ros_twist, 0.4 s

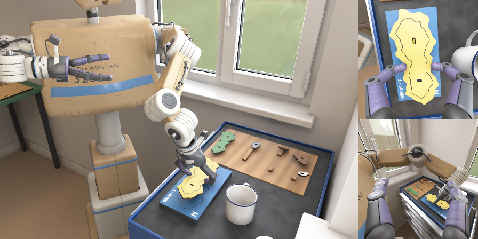R 280 -9 394, 12 99 -7, 99 -12 -8, 126, tips 0 -74 146, 0 74 147. L 453 205 62, -14 29 -95, 84 55 5, 48, tips 0 33 133, 0 -31 132. Base. Camera 1065 -91 649, -82 31 -49, 36 93 0

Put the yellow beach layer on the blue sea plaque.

right_twist: {linear: {x: 0.001, y: 0.000, z: -0.001}, angular: {x: 0.00, y: 0.00, z: 0.00}}
right_gripper: {position: 0.126}
right_thumb: {thumb_x: 0.000, thumb_y: 0.000, thumb_z: 0.000}
right_index: {index_x: 0.000, index_y: 0.000, index_z: 0.000}
left_twist: {linear: {x: 0.001, y: 0.001, z: -0.030}, angular: {x: 0.00, y: 0.01, z: 0.00}}
left_gripper: {position: 0.032}
left_thumb: {thumb_x: 0.000, thumb_y: 0.000, thumb_z: 0.000}
left_index: {index_x: 0.000, index_y: 0.000, index_z: 0.000}
cmd_vel: {linear: {x: 0.000, y: 0.000}, angular: {z: 0.000}}
